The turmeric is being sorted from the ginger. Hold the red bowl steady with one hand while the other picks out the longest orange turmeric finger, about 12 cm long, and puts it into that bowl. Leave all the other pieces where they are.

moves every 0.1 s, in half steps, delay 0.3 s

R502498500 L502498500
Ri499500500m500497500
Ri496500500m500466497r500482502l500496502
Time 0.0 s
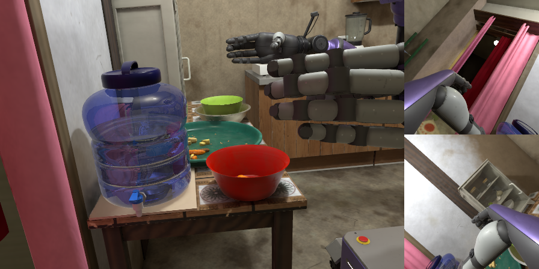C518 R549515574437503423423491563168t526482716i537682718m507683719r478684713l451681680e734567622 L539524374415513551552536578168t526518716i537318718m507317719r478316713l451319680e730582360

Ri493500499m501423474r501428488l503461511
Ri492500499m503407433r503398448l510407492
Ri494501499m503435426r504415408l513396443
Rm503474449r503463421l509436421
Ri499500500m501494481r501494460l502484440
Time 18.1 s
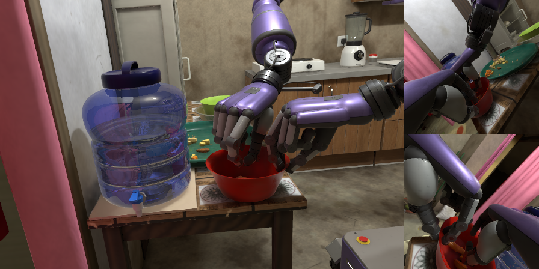C518 R520583444474594476441465427009t530557696i530608698m511576629r483571615l463568603e576457586 L549584437461591514586541470000t527433718i541406719m512407720r482424598l461426588e677562319

R500484504e499490488
Re497504486
hold
hold
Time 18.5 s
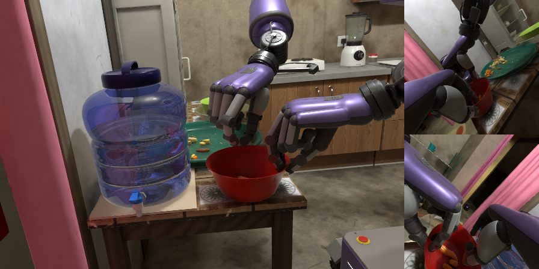C518 R519572446475594476441466426009t529557696i530608698m511576629r483571615l463568604e577446588 L549584437461591514586541470000t527432718i541406719m512407720r482424598l461426588e677562319

hold
hold
R504494502t500492500i499507499 Lt500494498i499502499m499504498
R503490508t499486503i497515506 Lt500499500i500501500m500501500l500500501
R503482514502498500500t499485513i498517518m499500501 Lt500501500i500499500m500499500l500500501
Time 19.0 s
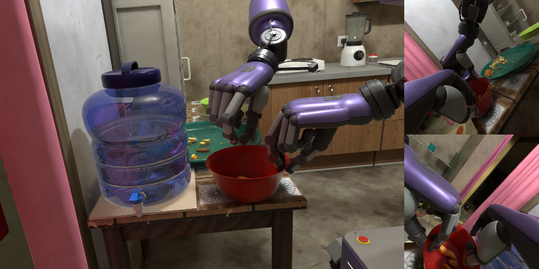C518 R519572446476594477441466426009t529557696i530608698m511576629r483571615l463568604e577445588 L549584437462591514586541470000t527432718i541406719m512407720r482424598l461426588e677562319

R504474522504496502500t498482520i498511516 Lt500502500i500497500m500497500l501500500
R504464530506494502500t498490515 Lt500504500i500496500m500496500l501500500
R505462538508492503500t499494507i499503503m501500500e512444503 Lt500507500i500493500m500490500r500501503l501501502
R506462551512488503500t499498502e516430499 L506490500t500514500i500486500m500483500r501504506l501502504
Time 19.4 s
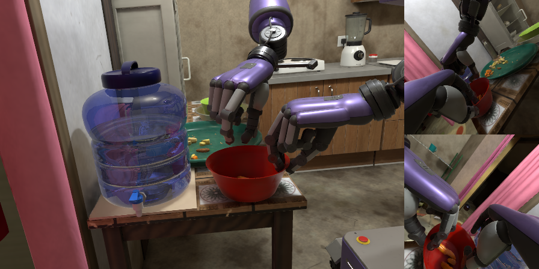C518 R519569449475594477442467425033t528542705i527626712m510576630r483571615l463568604e578443590 L549584437462591514586541470003t527434718i542405719m512406720r482424598l460427589e677562319

R510470561518484503500e518430497 L510478497t500516500i500484500m500481500r500504512l502504509
R510478563520482503500t500500499e519432493 L517460493i500487501r500501508l501502505
R510486561520482503500 L525444492498500498500r500501504l501502508
R508490555520484503500 L531430486496500494500i500497500r500500504l501501507
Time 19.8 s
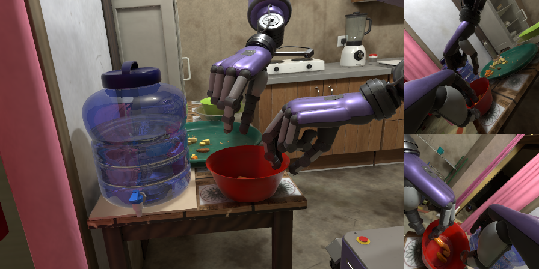C518 R520562459473595481450470419044t526533717i527630718m511576630r483571615l463568604e581431594 L550583437461591514586541470026t527445718i541393719m511392720r483427602l461428592e677562319

R506492551518486503500 L535424484497500492500l502502505
R505492540514490503500 L533428484497500492500r500500504l501500503
R506496530512492501500 L529438486497500492500r500501503
R505498520510494501500 L521458489497500492500r500501503e454478493
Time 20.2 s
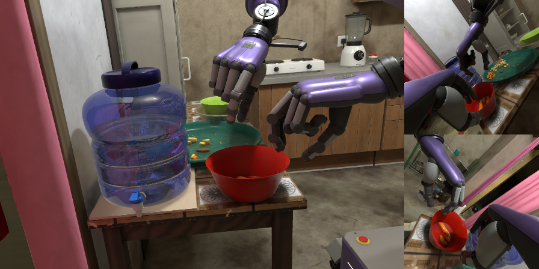C518 R522559472471595490462479410043t527534717i526630718m511576630r483571615l463568604e587417597 L555570434463592514587540470044t526454718i541383720m511383720r483429611l462431602e675559316

R503498512 L513474493e462482495
R504498506 L506488498e476492502
hold
R502498500502500500500 L502498502
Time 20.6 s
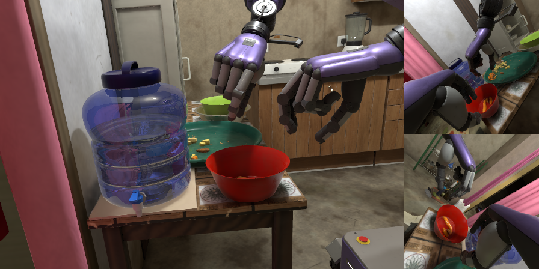C518 R522558478469595494468484407043t527534717i526630718m511576630r483571615l463568604e589410597 L561559431467593512589535470045t526454718i541383719m511383720r483430615l463431604e668554314

hold
R502498500
hold
hold
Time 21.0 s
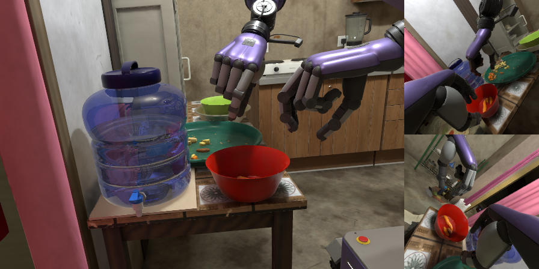C518 R523558479470595495468485406043t527534717i526630718m511576630r483571615l463568604e590409596 L561558431468594512589534470045t526454718i541383719m511383720r483430615l463431604e666554313

hold
hold
hold
hold
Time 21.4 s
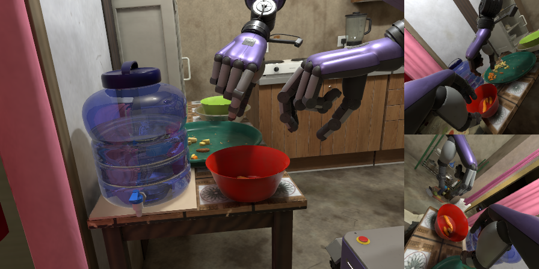C518 R523558479470595495468485406043t527534717i526630718m511576630r483571615l463568604e590409596 L561558431468594512589534470045t526454718i541383719m511383720r483430615l463431604e666554313

hold
hold
hold
hold
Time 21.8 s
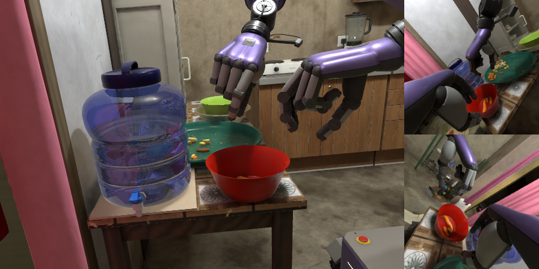C518 R523558479470595495468485406043t527534717i526630718m511576630r483571615l463568604e590409596 L561558431468594512589534470045t526454718i541383719m511383720r483430615l463431604e666554313

done
